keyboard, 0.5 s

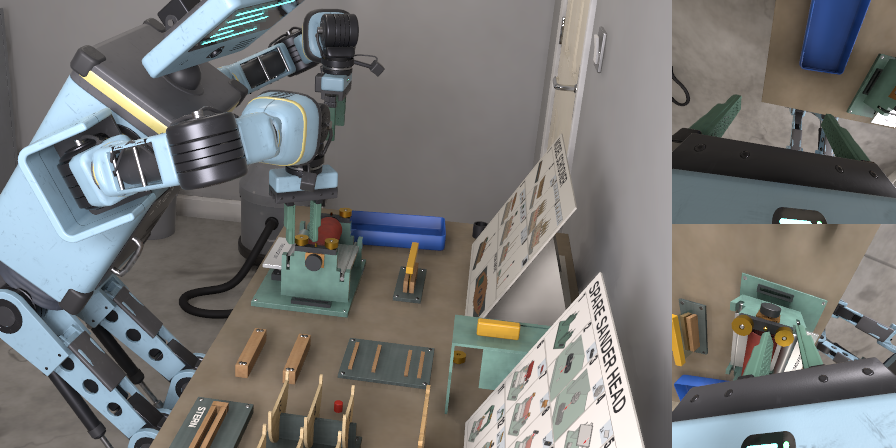R -33 621 1454, 0 100 1, -94 1 -35, 33. L 21 541 1866, 0 100 0, -18 0 -98, 110. Base. Camera 752, 2 38 92, 100 -4 0

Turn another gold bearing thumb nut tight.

R> f1 k1 q62 l1
